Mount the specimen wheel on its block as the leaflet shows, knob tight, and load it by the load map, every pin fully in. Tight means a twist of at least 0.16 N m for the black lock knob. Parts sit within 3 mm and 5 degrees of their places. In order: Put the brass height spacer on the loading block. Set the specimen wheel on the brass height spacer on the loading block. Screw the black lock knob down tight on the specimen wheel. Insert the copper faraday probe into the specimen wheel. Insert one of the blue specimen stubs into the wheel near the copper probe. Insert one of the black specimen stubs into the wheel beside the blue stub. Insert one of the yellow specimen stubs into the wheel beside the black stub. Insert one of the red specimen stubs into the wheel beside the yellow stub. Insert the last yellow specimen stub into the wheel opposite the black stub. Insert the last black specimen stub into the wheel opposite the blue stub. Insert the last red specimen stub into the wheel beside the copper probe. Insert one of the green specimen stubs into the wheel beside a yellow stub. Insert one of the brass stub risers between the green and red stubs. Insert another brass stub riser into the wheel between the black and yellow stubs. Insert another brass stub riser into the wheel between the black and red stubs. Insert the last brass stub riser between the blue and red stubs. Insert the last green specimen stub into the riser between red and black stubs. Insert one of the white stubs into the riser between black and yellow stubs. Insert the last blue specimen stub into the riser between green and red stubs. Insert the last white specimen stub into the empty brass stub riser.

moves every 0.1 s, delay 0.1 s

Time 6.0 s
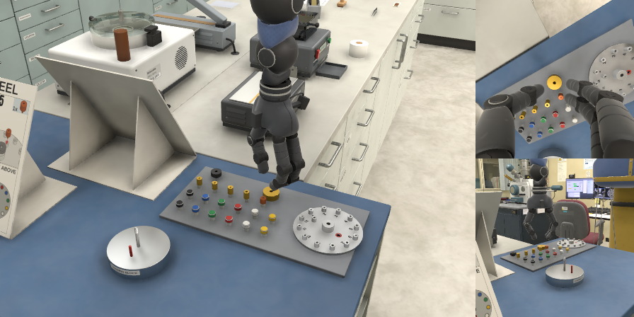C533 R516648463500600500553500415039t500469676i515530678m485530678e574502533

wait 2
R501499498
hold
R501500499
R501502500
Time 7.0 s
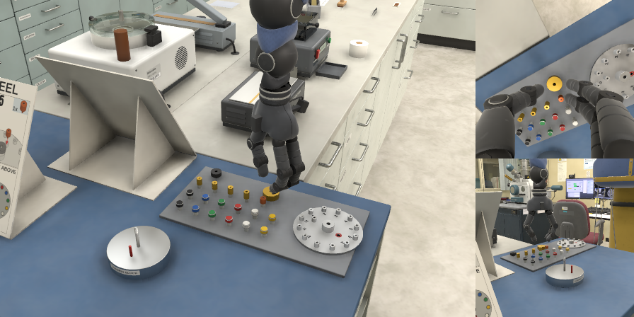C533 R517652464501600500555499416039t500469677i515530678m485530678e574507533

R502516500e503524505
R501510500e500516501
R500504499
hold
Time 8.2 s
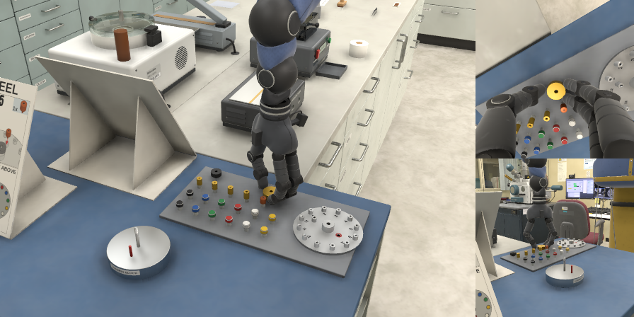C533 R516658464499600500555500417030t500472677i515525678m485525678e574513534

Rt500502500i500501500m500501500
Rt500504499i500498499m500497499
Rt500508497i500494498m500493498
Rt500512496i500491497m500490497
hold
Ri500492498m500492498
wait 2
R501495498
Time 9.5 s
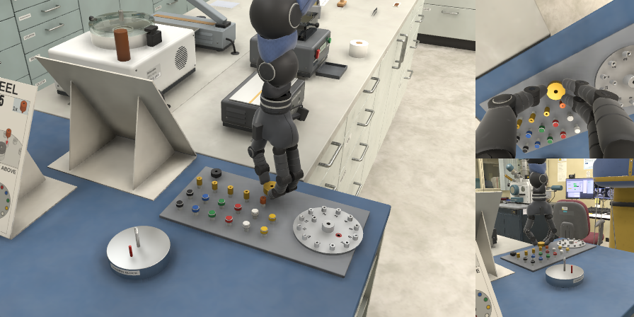C533 R516653464499600500555500417026t500475676i515523678m485523678e575511535

R465478473500491499500
R452483465501489499500
R447487461501487500500
R446488460500486501500e462495452
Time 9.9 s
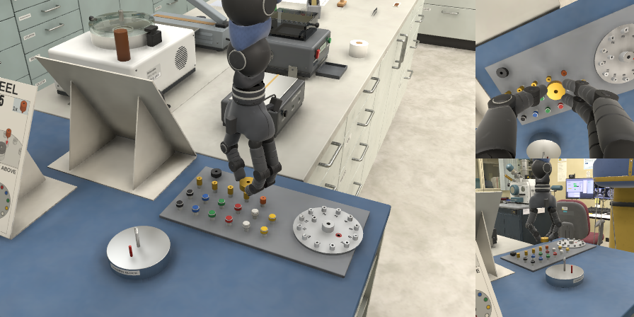C533 R501645453500600500566500425026t500475676i515523678m485523678e566506525

R447488461500486501500e464495450
R447487461500486501500e466497448
R447488461500486501500e468498445
R446488461500486501500
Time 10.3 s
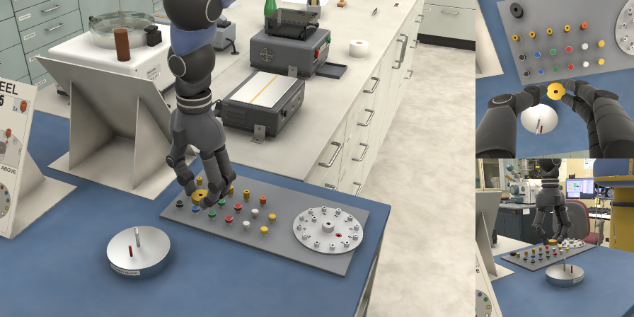C533 R478641437501600499580499440026t500475676i515523678m485523678e550503504

R448488462500487501500
R455490466501489501500
R465495473501492501500
R478501483
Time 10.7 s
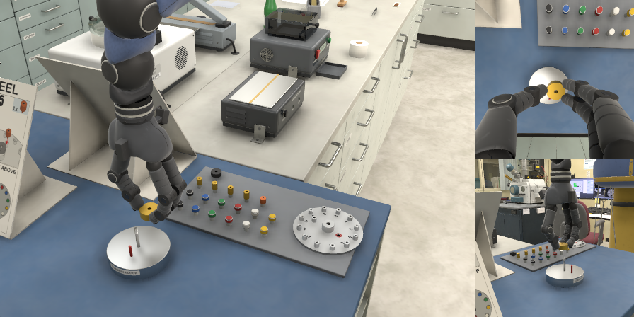C533 R457637422501600500589499455026t500475676i515523678m485523678e539503480

R490506492500499502500
R498505498
R500502499
hold
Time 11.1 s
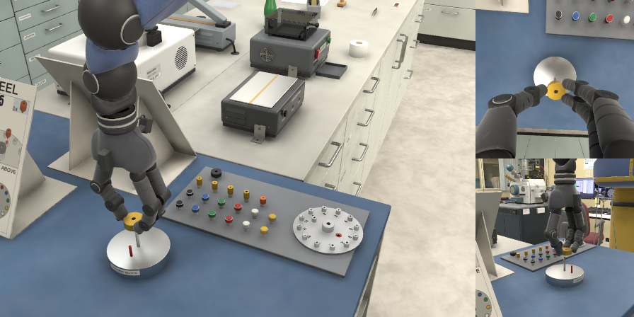C533 R452639419500600500590500457026t500475676i515523678m485523678e536505472

hold
hold
hold
hold
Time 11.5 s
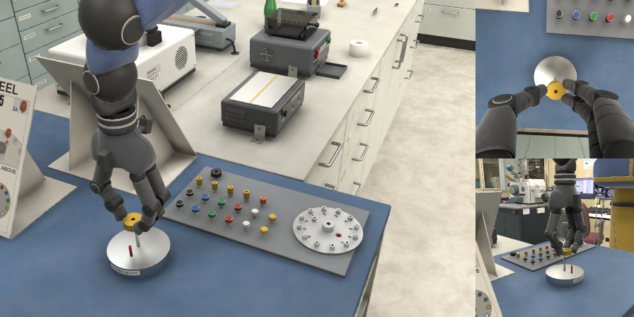C533 R452639419500600500590500457026t500475676i515523678m485523678e536505472

hold
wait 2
R502500500
R503501501
R502503502
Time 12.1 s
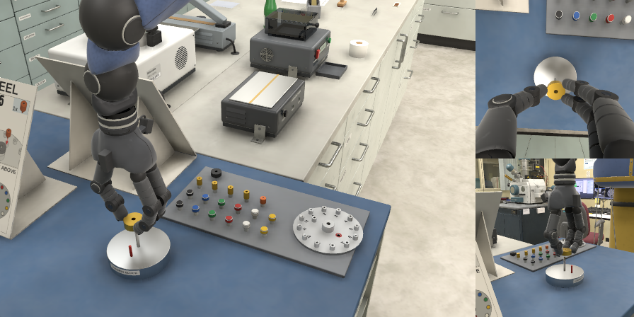C533 R453640419500600500590500457026t500475676i515523678m485523678e536505473

R501503501
R501503500
R501502499
R501503498
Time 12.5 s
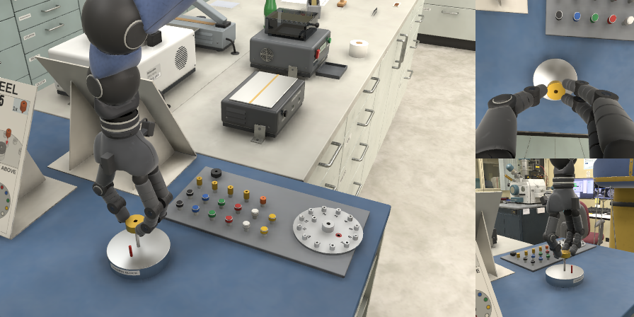C533 R453641420500600500590500457026t500475676i515523678m485523678e536507473

R501503498
R501502499
R501501499
hold
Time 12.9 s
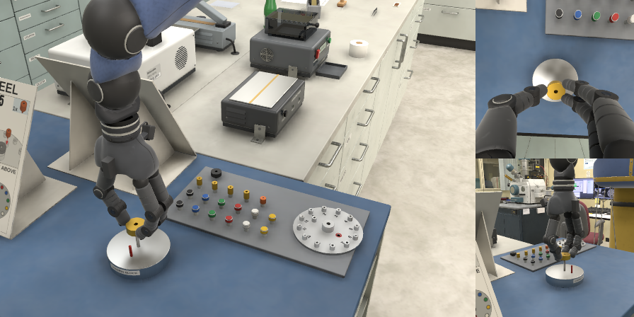C533 R453643420500600500590500457026t500475676i515523678m485523678e536508473

hold
hold
R501501498
R501504498
R501507499
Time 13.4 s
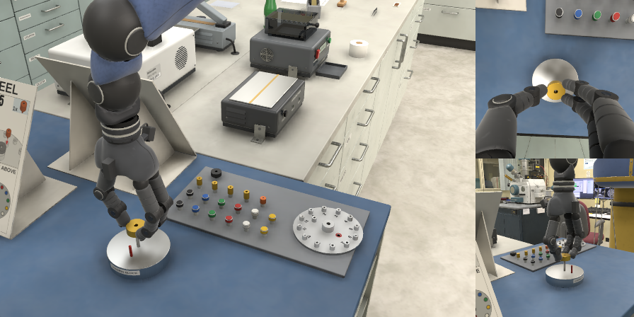C533 R453644420500600500590500457026t500475676i515523678m485523678e536508473

R501509499
R501512499
R501512499
R502510499
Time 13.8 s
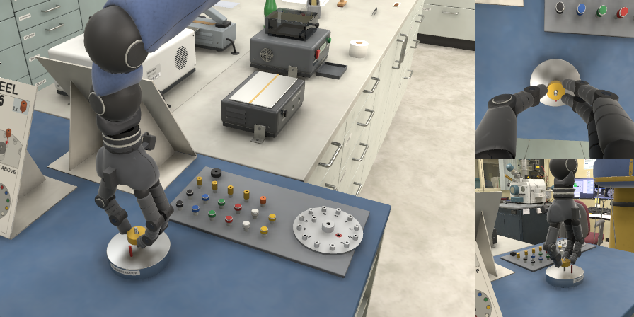C533 R453649420500600500590500457026t500475676i515523678m485523678e536512472

R502507499
R501506499
R501505499
hold
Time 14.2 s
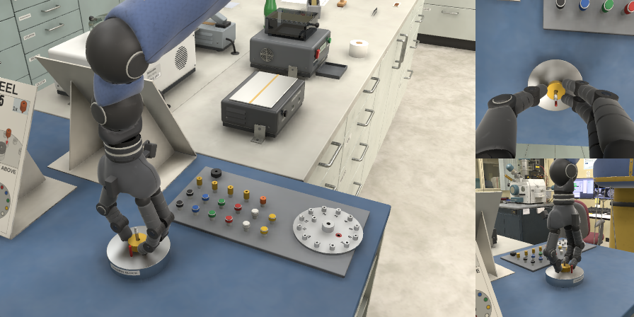C533 R453653420500600500590500457026t500475676i515523678m485523678e536514471

hold
Rt500508498i500494498m500494498
Rt500503499i500498499m500498499
Rt500499500i500501500m500501500
Rt500498500i500502500m500502500
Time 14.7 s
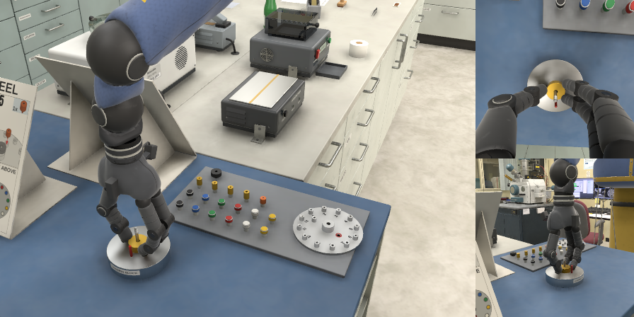C533 R453653420500600500590500457027t500474676i515523678m485524678e536515471

Rt500497500i500503500m500503500
Rt500497500i500503500m500503500
R501499499
Rt500498500
Ri500501500
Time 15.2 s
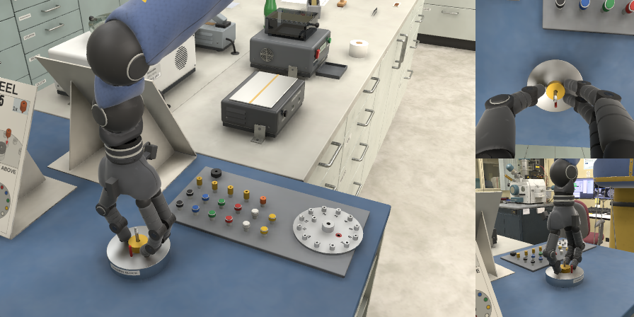C533 R453653420500600500590500457034t500470676i515527678m485527678e536515471

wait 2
R501494499t500504500i500497500m500497500e497498496
R501488499500499500500e499493497
R501479499500497500500t500499500i500501500m500500501e499487500
R506473499500493500500t500504499i500497499m500497499
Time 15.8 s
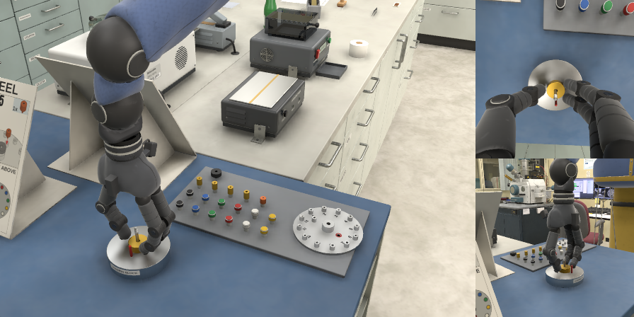C533 R453651420500600500590500457030t500473676i515525678m485526678e536513471

R521470502500488500500t500502500i500499500m500499500
R537471505500484500500t500504499i500497500m500497499
R553484508500481499500t500507498i500495499m500494499
R563496509500478499500t500499501i500501501m500501501e516480534
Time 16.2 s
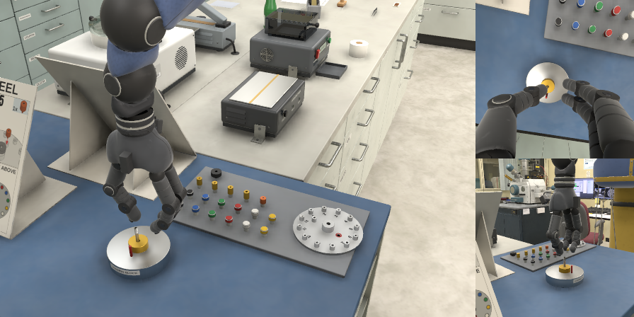C533 R461640421499600500596501472027t500475676i515524677m485524678e539501480

R568503510500476499500i500502501m500502501
R569503510500476499500
R569504510500476498500t500499500m500501500
R568503509500476498500e517487527
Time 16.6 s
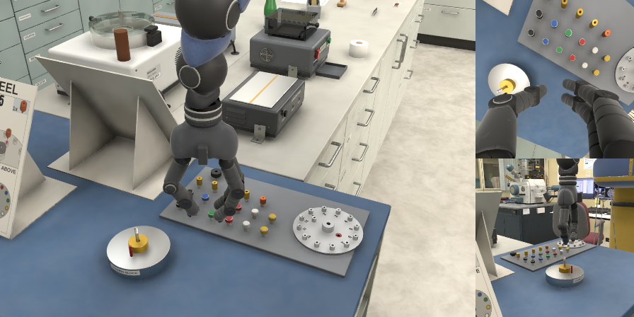C533 R488640426499600500600501505027t500475677i515524678m485524678e547493495

R568503509500476499500e517490526
R568503510500477499500e521508536
R568504510500478498500e526528546
R566505510500479498500e526529543
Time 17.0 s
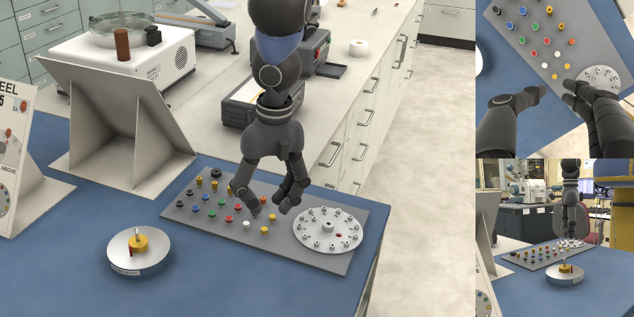C533 R516641430499600500592501539027t500475676i515524678m485524678e555490508

R556508509500483499500e518517527
R543511505500487499500e511512516
R525513501500493499500e507516511
R510513499e505520509
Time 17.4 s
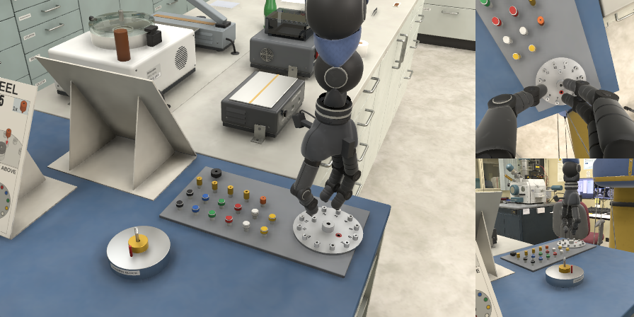C533 R540645435499600500579501561027t500475676i515524678m485524678e563498521

R502507499e505519508
Re505516507
hold
R501499499
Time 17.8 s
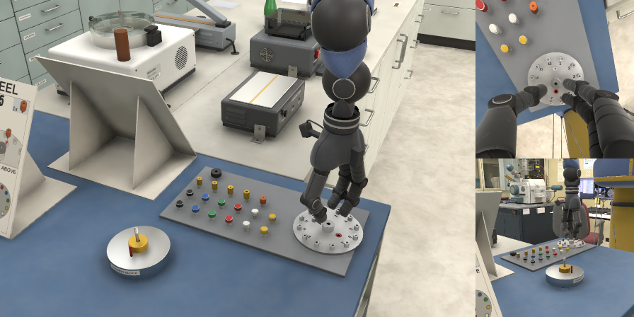C533 R543649435500600500578500562027t500475676i515524678m485524678e564505523

hold
hold
hold
hold
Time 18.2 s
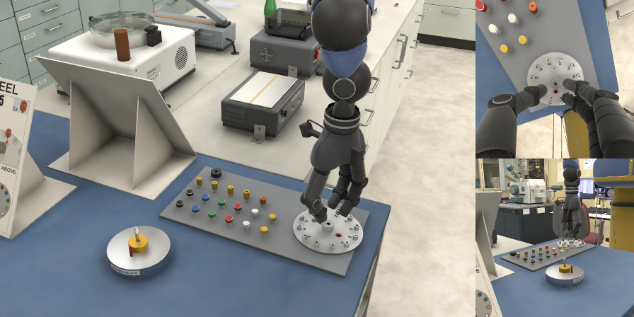C533 R543649435500600500578500562027t500475676i515524678m485524678e564506524

R500503499
R499508500
R499514500
R499518499
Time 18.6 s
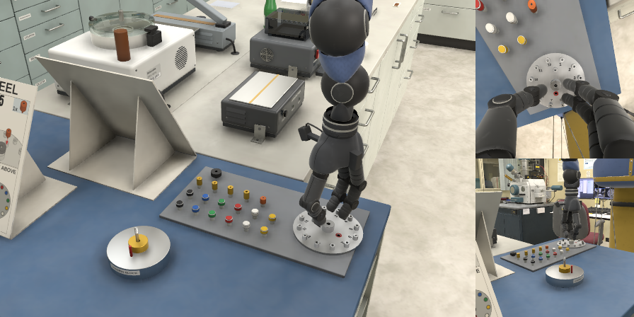C533 R542652435500600500578500562027t500475676i515524678m485524678e564507523

R500515499
R500510499
hold
R501501498
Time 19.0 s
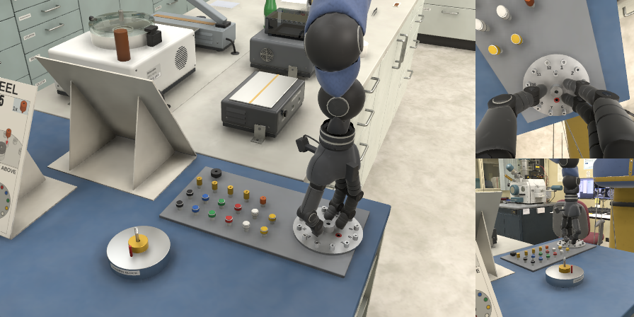C533 R542657435500600500578500562027t500475676i515524678m485524678e564512523

hold
hold
Rt500504500i500495500m500495500
hold
hold
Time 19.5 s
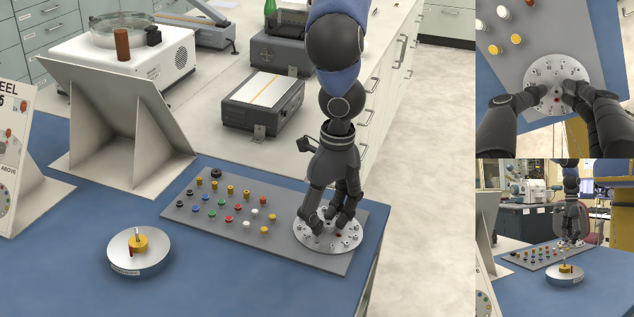C533 R542657435500600500578500562024t500476676i515522678m485522678e563512523

R501501499t500504500i500496500m500495500
Ri500496500m500501500
Rt500504500i500496500m500501500
Rt500504500i500496500
Ri500501500
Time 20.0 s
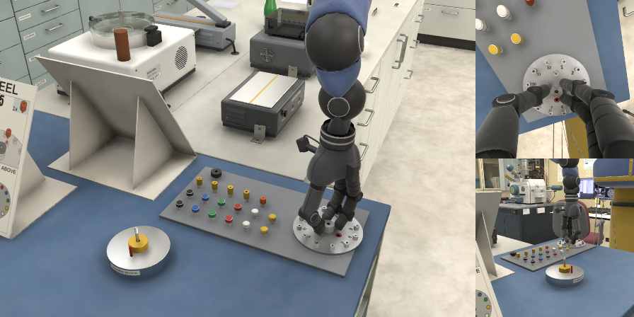C533 R542657435500600500578500562016t500481676i515517678m485521678e564512523

Rt500503499i500497499m500496499
Rt500512495i500489496m500488496
Rt500520490i500482493m500482493
Rt500522490i500482493m500481493
Rt500522490
Ri500487495m500481493
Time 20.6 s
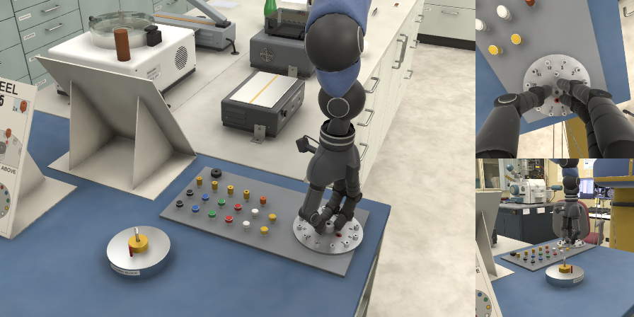C533 R542657435500600499578500562009t500484675i515511676m485519677e564512523

Ri500488495
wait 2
R502496499
R502490499
R500479498t500518491i500489495m500482493
R495471497500502500500t500519491m500480492
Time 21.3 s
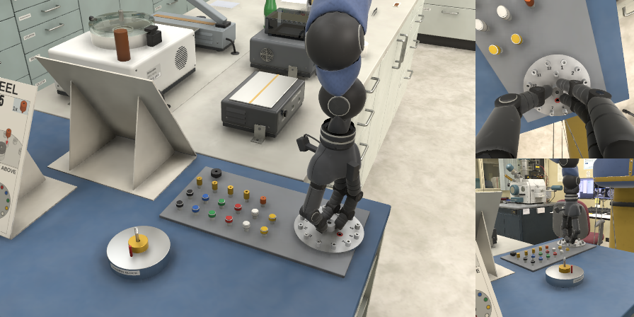C533 R542656435500600499578500562008t500485675i515512676m485520678e564512523

R476471494500509500500t500517492i500491496m500482493
R455477491501516500500t500519491i500489495m500480492e489487486
R441484489501521499500t500520490i500488495e483492479
R437488488500523500500t500521490i500487495m500479492e483498478
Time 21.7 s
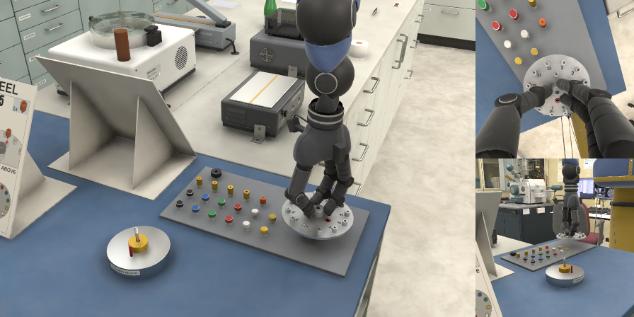C533 R532645434500600500585500552008t500485675i515512676m485520678e562505521

R437490489500523500500e483503477
R440489489500523501500e483506476
R442489489501524501500e482506474
R442489489501524501500e481507471
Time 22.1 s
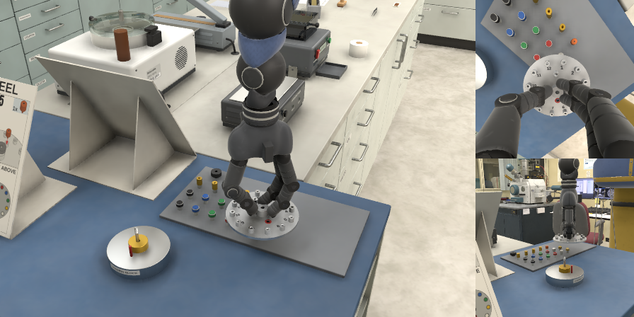C533 R505642429501600499598499521008t500485675i515511677m485520678e555505511

R440490488500523501500e481509469
R438490489500523501500e481508467
R438491489501523501500e479510461
R437491488501523502500
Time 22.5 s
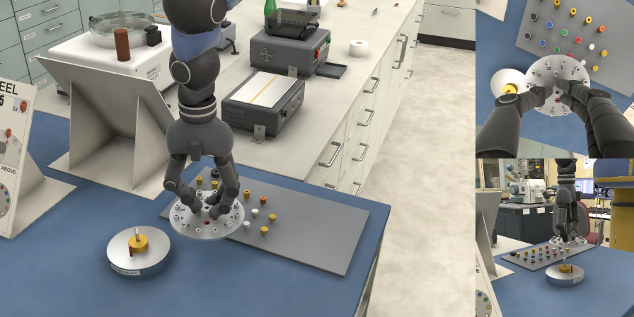C533 R477638425501600499598498482008t500485675i515511677m485520678e544508493

R445495489501519502500
R456500491501514502500t500520490i500489495m500478491
R472502494501508501500
R486505497
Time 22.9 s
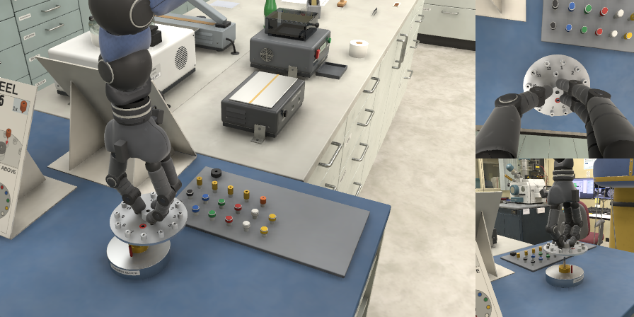C533 R456636421501600499591499459008t500485675i515511676m485520678e539512481

R495504499
hold
R501498499500500501500
R501498499500500501500
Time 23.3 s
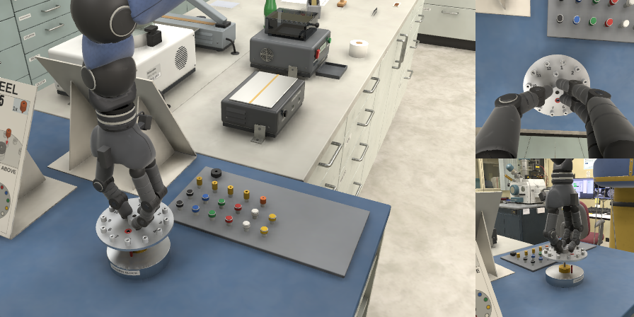C533 R452638421501600500590499457008t500485675i515511676m485520678e537514477

hold
hold
hold
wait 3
R501499498500502500500
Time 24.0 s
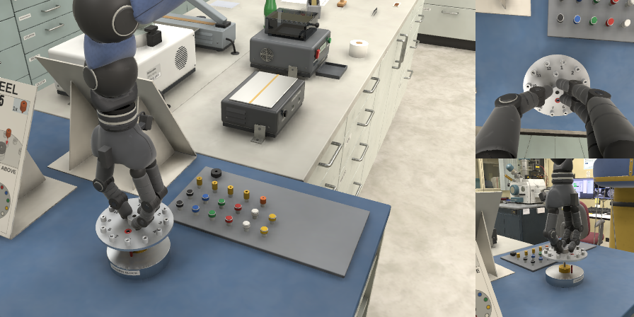C533 R452638420500600500590500457008t500485675i515511676m485520678e537514477

R501500498500503500500
R501501498
R501501499500501500500
R501502499500501500500
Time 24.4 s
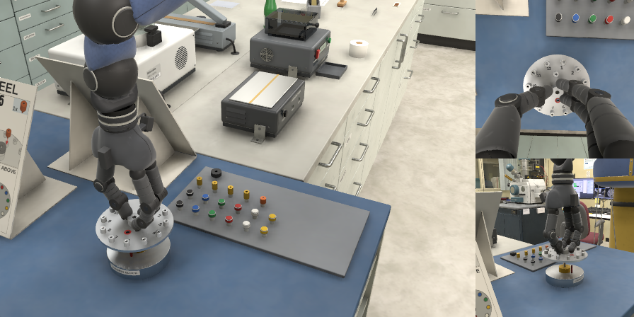C533 R452639420500600500589500454008t500485675i515511676m485520678e537515477

R501502499
R501503499m500477490
R501503499
R501502498
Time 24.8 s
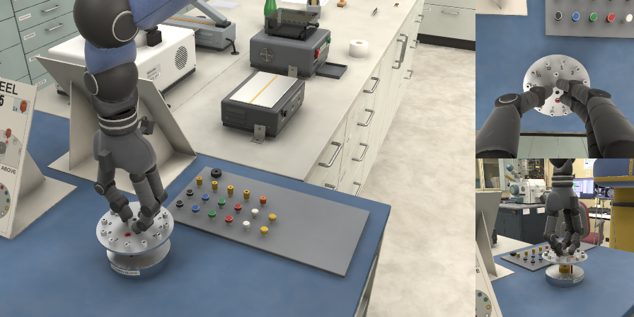C533 R452641420500600500589500454008t500485675i515511676m485520678e537516477

R501501498
hold
hold
hold
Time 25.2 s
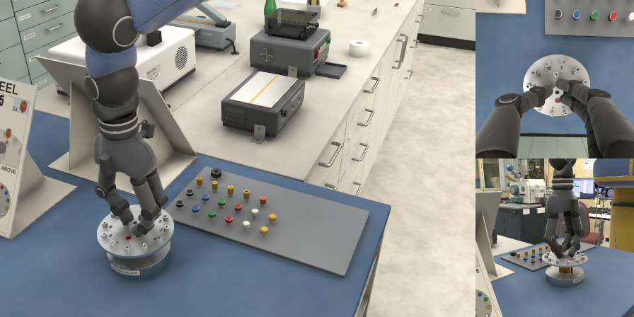C533 R452642420500600500589500454008t500485675i515511676m485520678e537517477

R501500499
R501503499500499500500
R501506499
R501506499
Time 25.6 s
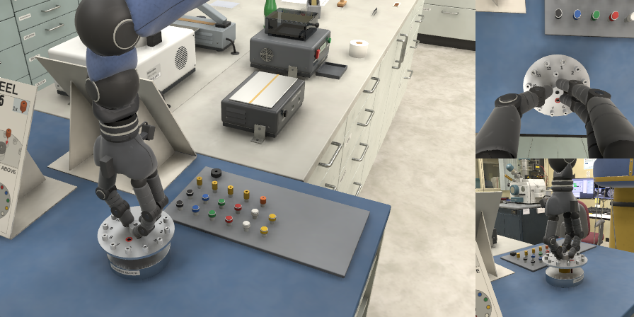C533 R452644420500600500589500454008t500485675i515511676m485520678e537518476

R501504498e498504494
R501502498e498501494
R501502498e499504495
R501503499
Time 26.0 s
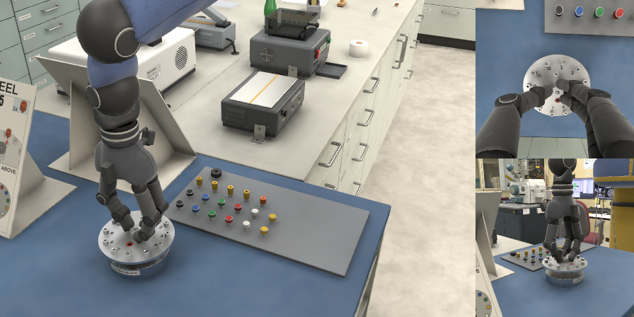C533 R452646420500600499589500454008t500485675i515511676m485520678e537518476

R501503499
R501503499
R501501499
hold
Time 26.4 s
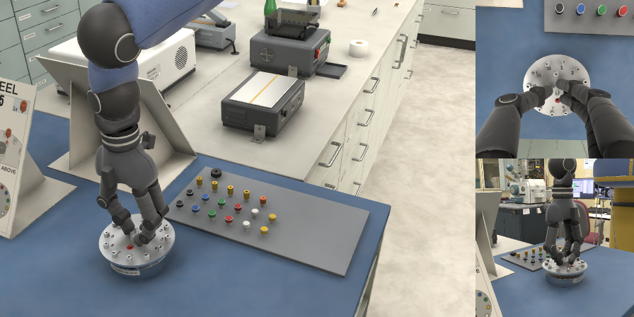C533 R452648420500600499589500455008t500485675i515511676m485520678e537520475

Rt500520491i500490496m500476490
hold
hold
R501497499
R501496499
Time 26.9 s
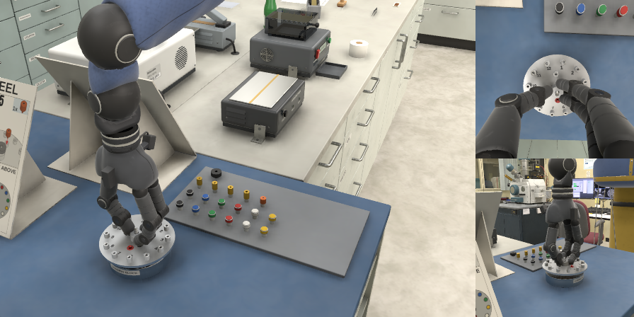C533 R452648420500600499589500455008t500485675i515511677m485520678e537520475

hold
hold
R501499498
R501500498
R501500499
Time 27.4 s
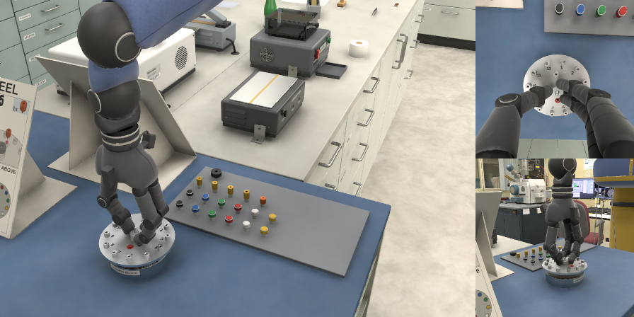C533 R452648420500600499589500454008t500485675i515511677m485519678e537520475

hold
hold
hold
R501497499
R501496499
